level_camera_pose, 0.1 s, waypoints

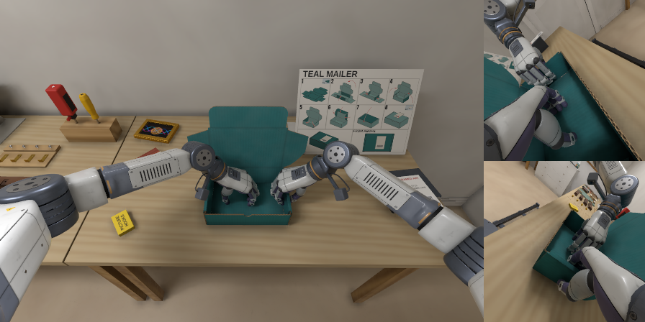R 134 620 395, -6 100 0, -100 -6 1, 5, tips 15 38 122, 20 57 123, 4 58 122, -12 63 121, -28 62 109. L -8 633 401, 0 100 1, -100 0 0, 53, tips 14 -10 125, 21 -79 125, 4 -77 125, -12 -76 121, -28 -79 109. Base. Head 0 48. Camera 651, 0 74 67, 100 0 0
R533655349494600500400494501005t500500500i500500500m500500500r500500500l500500500 L498658350500600501400500500053t500500500i500500500m500500500r500500500l500500500 B500500500 E500500

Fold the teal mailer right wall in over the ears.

R533654349479598500402479500000t504526488i500486495m500494499r500498499l500497500 L497662350499600500400499500036t502488500i500498501m499502500l500501500 E502500
